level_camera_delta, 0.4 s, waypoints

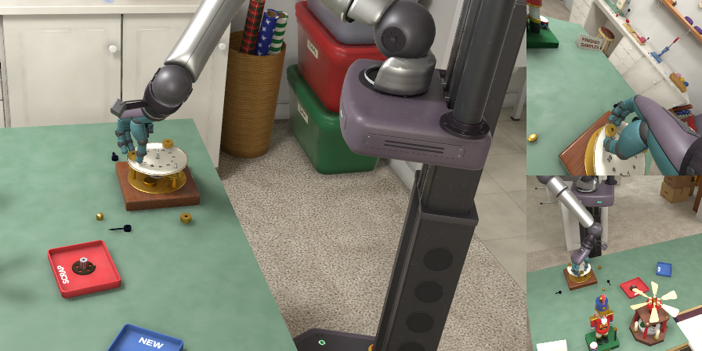R -185 878 1425, 1 100 0, -62 0 78, 30, tips 15 24 125, 24 69 125, 6 69 125, -10 40 66, -21 39 60. Base. Camera 977, 6 54 84, 99 -11 0

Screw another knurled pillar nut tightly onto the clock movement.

R501499501500382500499t500499500i500500500m500501500r500500500l500500500 B500500500
